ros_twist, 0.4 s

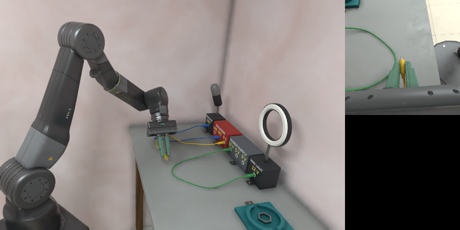R 463 -196 887, -40 -52 -75, -79 61 0, 11. Base. Camera -183 -654 1373, 77 52 -39, 58 -81 6

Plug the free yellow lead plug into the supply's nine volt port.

twist: {linear: {x: 0.079, y: -0.127, z: 0.045}, angular: {x: 0.00, y: 0.00, z: 1.19}}
gripper: {position: 0.000}
cmd_vel: {linear: {x: 0.000, y: 0.000}, angular: {z: 0.000}}
